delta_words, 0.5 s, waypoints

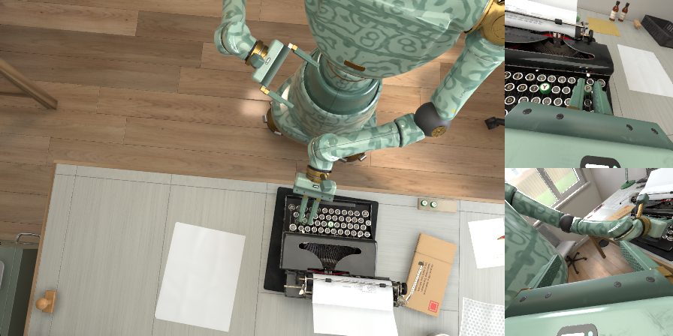R 128 1102 416, 84 26 -47, -53 27 -80, 110. L 154 1285 85, -22 45 -86, -97 0 24, 17. Base. Camera 1384, 0 98 18, 100 0 0

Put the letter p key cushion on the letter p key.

R right 0 L down 9 near 2 tipaway 0 close 3
